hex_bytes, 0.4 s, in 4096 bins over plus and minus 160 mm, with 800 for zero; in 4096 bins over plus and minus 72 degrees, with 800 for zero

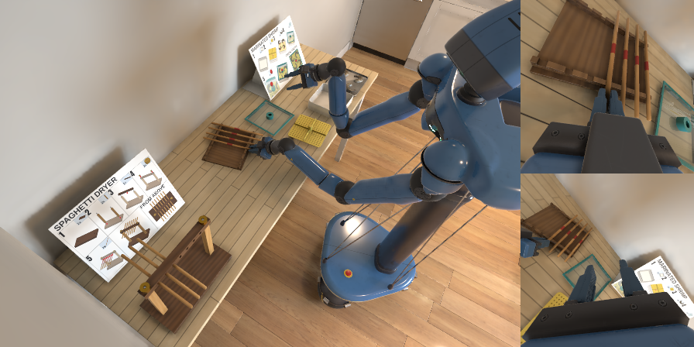R 160 915 1171, -77 57 29, -23 -66 71, 44. L 7 1205 1025, -65 63 43, 27 -34 90, 9. Base. Camera 1234, 3 81 59, 100 -4 0

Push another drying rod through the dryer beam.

80080080080080080088A87C82378D800800800FFF800800800
